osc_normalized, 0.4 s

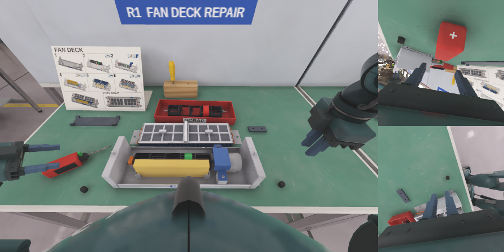R 322 -320 182, 0 -1 -100, -98 18 0, 20. L 360 451 77, 45 -75 -49, 86 51 1, 70. Base. Head 0 47. Camera 109 0 494, 68 0 -73, 0 -100 0

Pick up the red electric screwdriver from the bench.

[0.000, 0.000, 0.000, 0.000, 0.000, 0.000, 0.64, -0.007, 0.011, -0.127, 0.000, 0.000, 0.000, -0.28, 0.000, 0.000, 0.000, 0.000, 0.000]
